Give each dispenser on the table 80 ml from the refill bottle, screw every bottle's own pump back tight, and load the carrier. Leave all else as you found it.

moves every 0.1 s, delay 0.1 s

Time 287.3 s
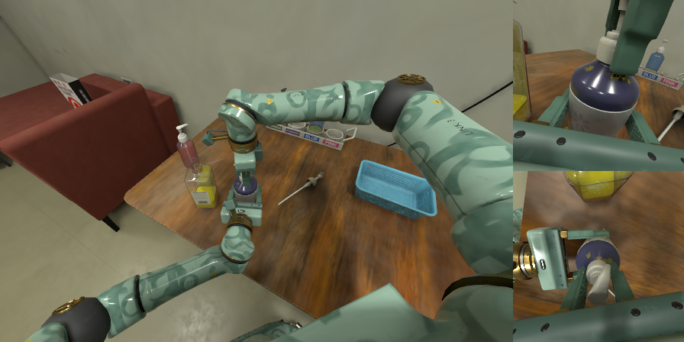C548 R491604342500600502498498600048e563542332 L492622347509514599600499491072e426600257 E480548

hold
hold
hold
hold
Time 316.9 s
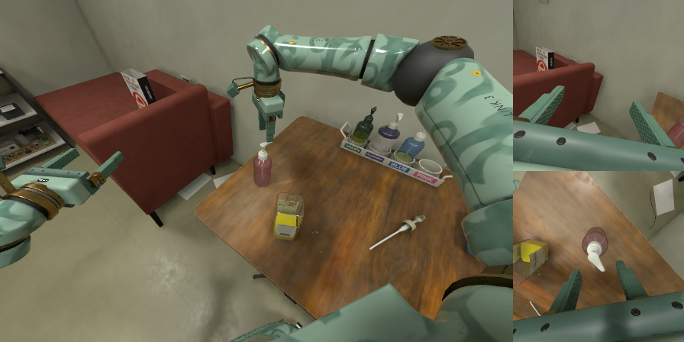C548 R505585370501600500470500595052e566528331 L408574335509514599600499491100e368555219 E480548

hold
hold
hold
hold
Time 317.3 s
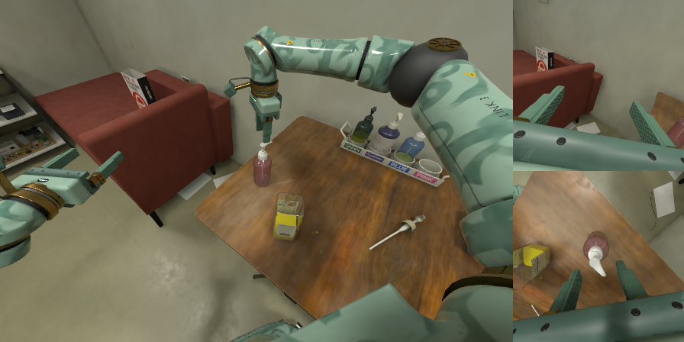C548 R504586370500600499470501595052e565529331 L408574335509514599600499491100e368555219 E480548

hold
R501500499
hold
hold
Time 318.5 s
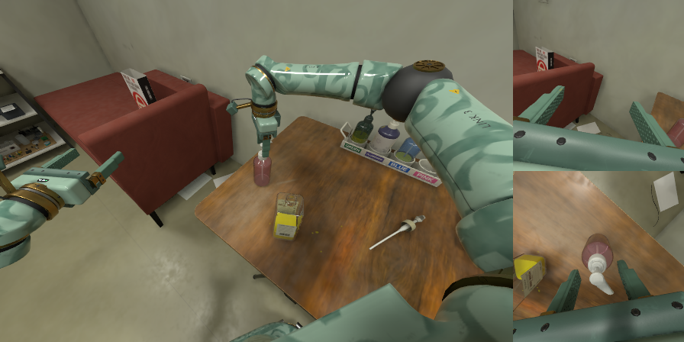C548 R504600369500600500479500598056e566537332 L408574335509514599600500491100e368555219 E480548

R500511499
R500504500
hold
hold
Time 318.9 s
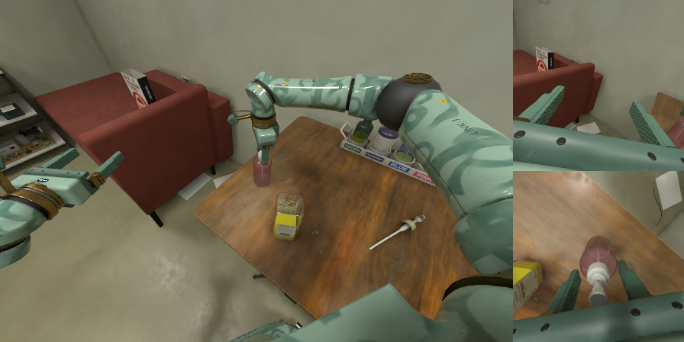C548 R504607369500600500481500598056e566541332 L408574335509514599600500491100e368555219 E480548

R501499499500500500468
hold
hold
R500500500
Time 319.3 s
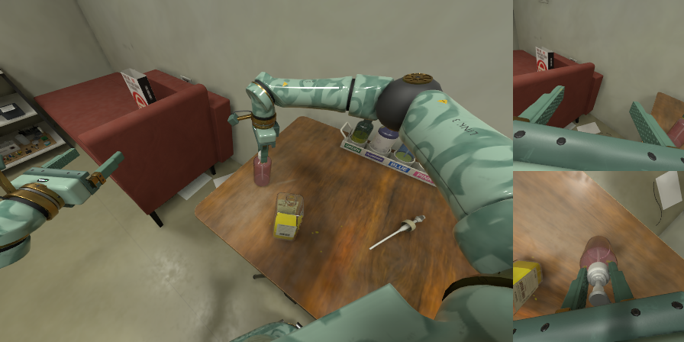C548 R504607368500600500481500598030e566541332 L408574335509514599600499491100e368555219 E480548

hold
R500500499500500500494
hold
hold
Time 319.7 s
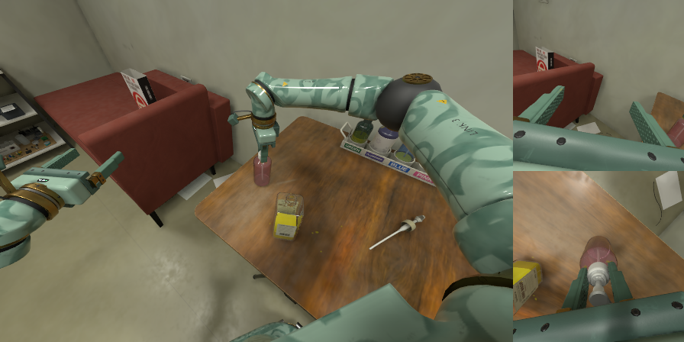C548 R504607368500600500481500598029e566541332 L408574335509514599600499491100e368555219 E480548

R500494500500502500500
R500488500500506500500
R500483500500516500500
R500483500500526500500
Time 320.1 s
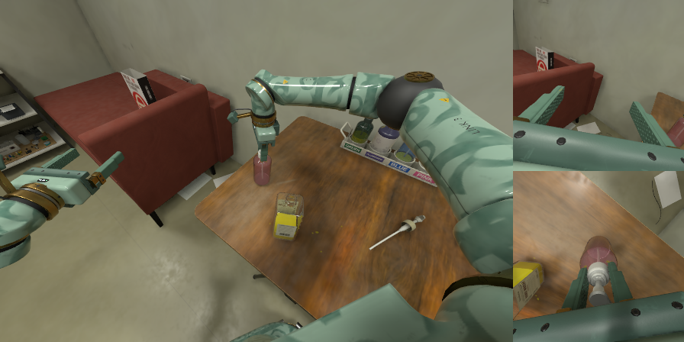C548 R504604368500600500487500599029e566539332 L408574335509514599600499491100e368555219 E480548

R500487500501536500500
R500493499501540500500
R500497499500534500500
R500498499500522500500
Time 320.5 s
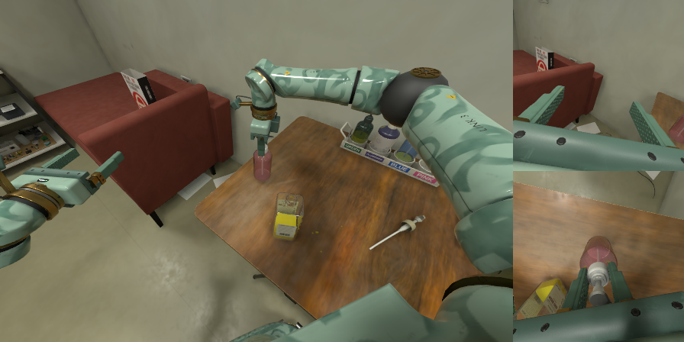C548 R504600369500600501532499595029e567539332 L408574335509514599600499491100e368555219 E480548

R500499500500511500500
hold
hold
R500499499500500500500
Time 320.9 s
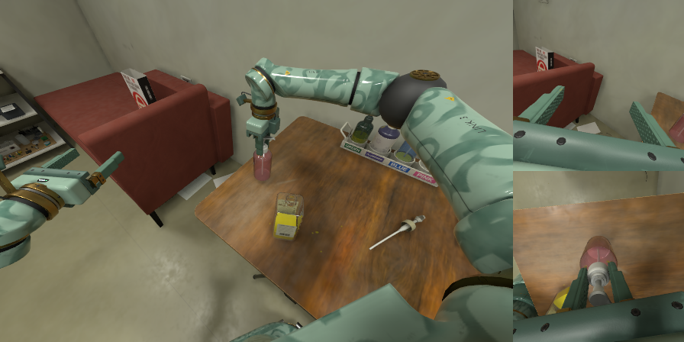C548 R504599369500600500551500586029e567539332 L408574335509514599600499491100e368555219 E480548

hold
hold
B496497498
B488492492
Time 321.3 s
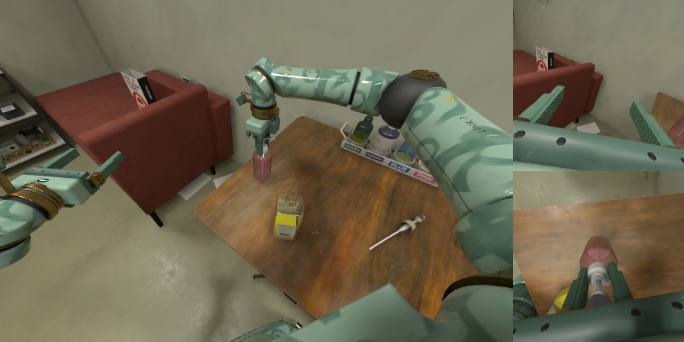C548 R504599368500600500551500586029e567539331 L408574335509514599600499491100e368555219 E480548

B478485486
B469479481
B461474476
B456471472
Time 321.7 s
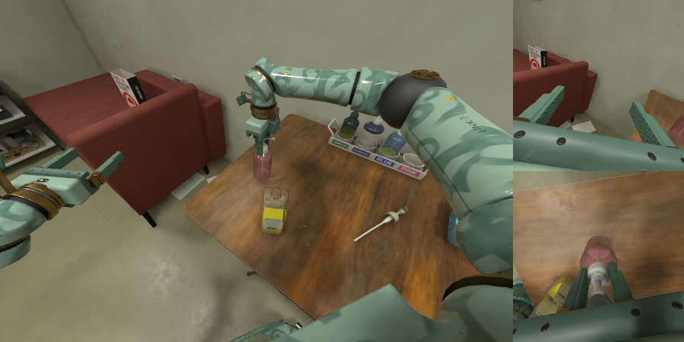C548 R504599368500600500551500586029e570539329 L408574335509514599600499491100e370555219 E480548

B453469471
B453469471
B454470472
B459472475
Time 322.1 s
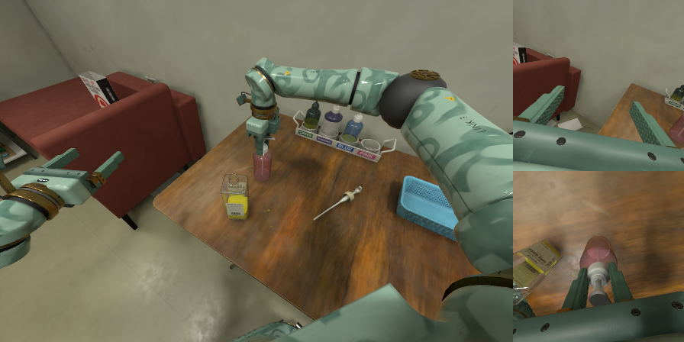C548 R504599368500600500551500586029e570539329 L408574335509514599600500491100e370555219 E480548

B466477479
B475483484
B485490490
hold
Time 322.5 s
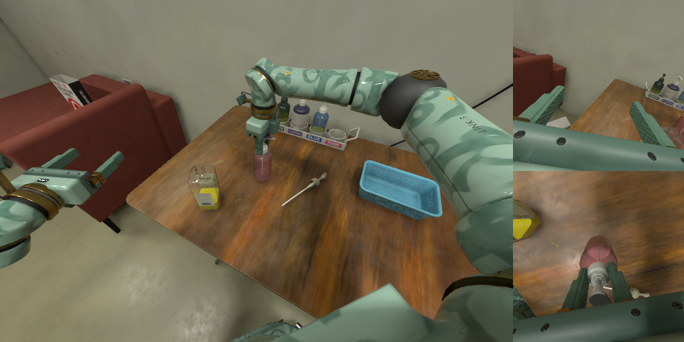C548 R504599369500600500551500586029e567539331 L408574335509513599600500491100e367555219 E480548

hold
hold
hold
hold
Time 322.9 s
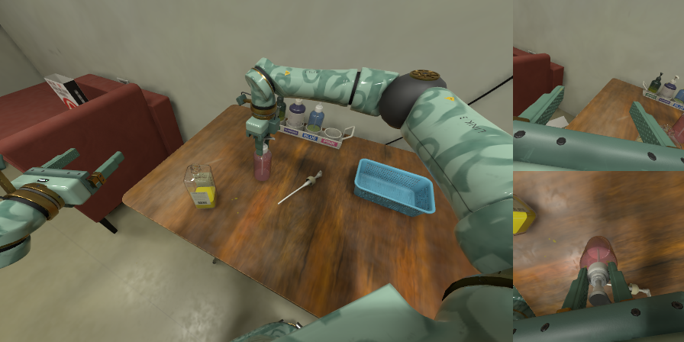C548 R504599368500600500551500586029e567539331 L408574335509514599600499491100e368555219 E480548

hold
hold
hold
hold
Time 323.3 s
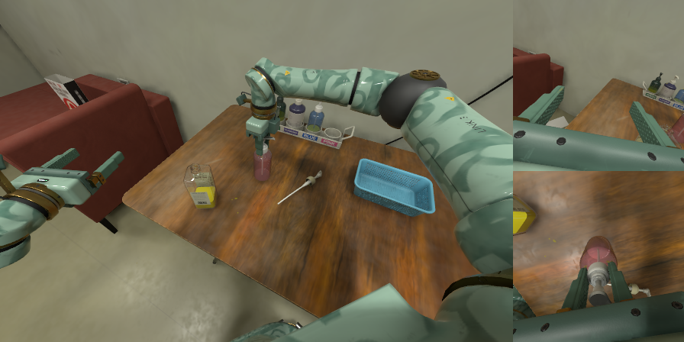C548 R504599368500600500551500586029e567539332 L408574335509514599600499491100e368555219 E480548

R497499493500498500500 L506503498500500500504
R494499486500495500500 L513508497
R489499475500490500500 L524516495
R484500466500486500500 L533522493
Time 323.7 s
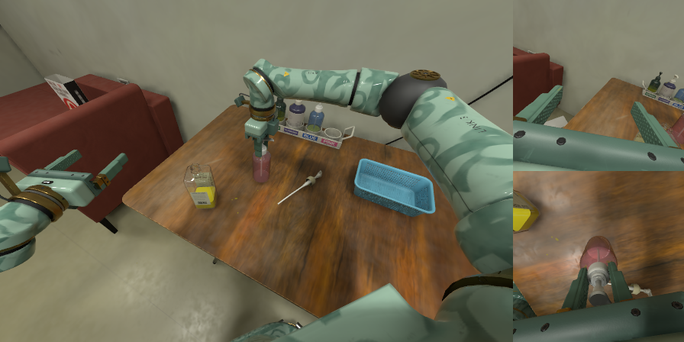C548 R502599365500600500547500588029e567539331 L411576334509514599600500491104e368558221 E480548

R480501459500484500500 L540527491
R479502456499483500500 L543529490
R483507462499485500500 L544530490
R487511472499489500500 L545530491
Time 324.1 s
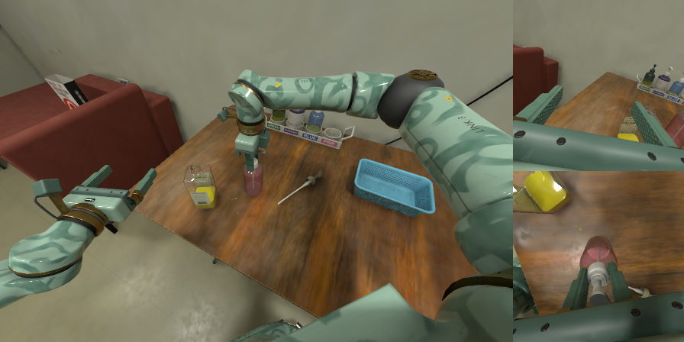C548 R495600350500600501528499596029e565539332 L425587331509514599600500491104e372566226 E480548

R492514483499493500500 L546528492
R497514491 L547527493
R500510497 L548524494e529532519
R500505499500500501500 L549522495
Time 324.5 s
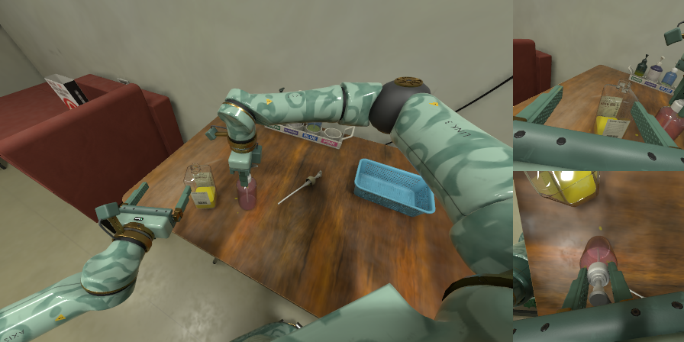C548 R491606342501600500516500599029e563543332 L447600328509514599600500491104e385585234 E480548

R500502500 L550521495
L549522495
L550522496
L549521498
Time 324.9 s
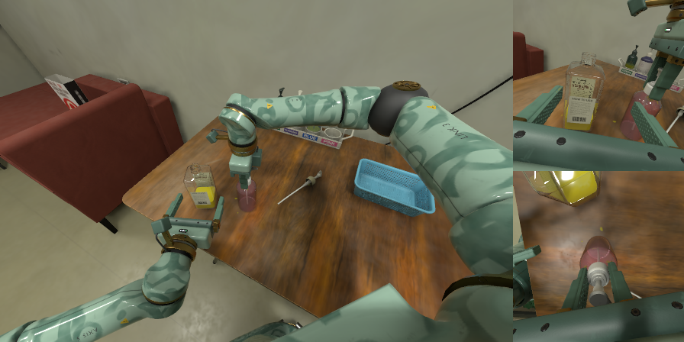C548 R491607342500600500516500599029e563544332 L467609326509514599600500491104e401598240 E480548

L547520501
L543517504e538514513
L533513504
L521508503
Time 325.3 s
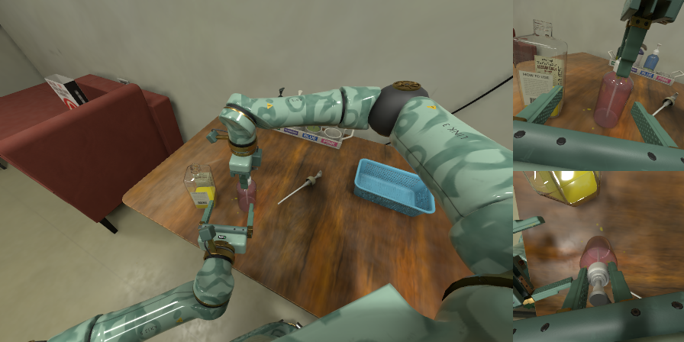C548 R491607342500600500516500599029e563544332 L484616327508513599600500491104e414604244 E480548

L510504502
hold
hold
hold
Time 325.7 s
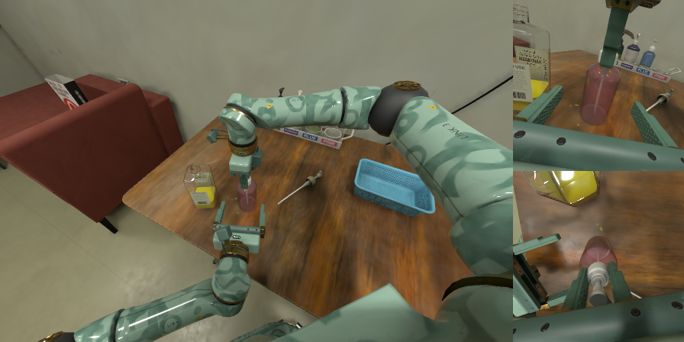C548 R491607342500600500516500599029e563544332 L490619328509514599600500491104e420605245 E480548

hold
L501500504
L503501510
L504502519
